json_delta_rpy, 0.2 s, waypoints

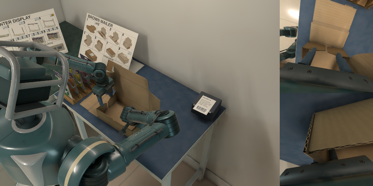R 503 -50 20, 48 -4 -88, 1 100 -4, 16. L 490 194 81, 1 -1 -100, 100 0 1, 66. Base. Camera -162 -605 1158, 53 45 -72, 62 -79 -4

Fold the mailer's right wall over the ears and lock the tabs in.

{"right": {"position": {"x": -0.4, "y": 0.6, "z": 1.1}, "rotation": {"roll": 0.7, "pitch": -2.1, "yaw": -0.5}, "grip": 0.06}, "left": {"position": {"x": -0.7, "y": 1.3, "z": -9.4}, "rotation": {"roll": 0.4, "pitch": 0.3, "yaw": 0.2}, "grip": 0.61}, "base": {"forward": -0.4, "left": 0.1, "turn_left": 0.0}}
